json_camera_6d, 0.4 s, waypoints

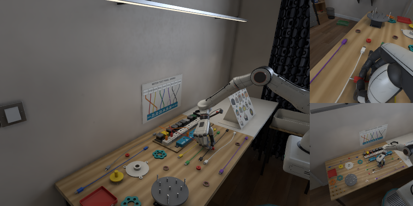R 368 297 1223, 35 94 5, -64 27 -72, 0, tips 24 50 154, 27 78 157, 9 62 98, -14 57 88, -30 57 79. Base. Camera 717, 1 -94 -35
{"arm": {"position": [0.368, 0.297, 1.223], "rotation": [0.685, -0.219, -0.695, -0.641, 0.271, -0.718], "gripper": 0.000, "thumb": [0.024, 0.050, 0.154], "index": [0.027, 0.078, 0.157], "middle": [0.009, 0.062, 0.098], "ring": [-0.014, 0.057, 0.088], "little": [-0.030, 0.057, 0.079]}, "base": [0.000, 0.000, 0.000]}

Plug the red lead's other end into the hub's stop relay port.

{"arm": {"position": [0.369, 0.281, 1.217], "rotation": [0.685, -0.219, -0.695, -0.641, 0.271, -0.718], "gripper": 0.000, "thumb": [0.026, 0.063, 0.148], "index": [0.029, 0.065, 0.149], "middle": [0.009, 0.061, 0.092], "ring": [-0.014, 0.058, 0.081], "little": [-0.030, 0.058, 0.074]}, "base": [0.000, 0.000, 0.000]}
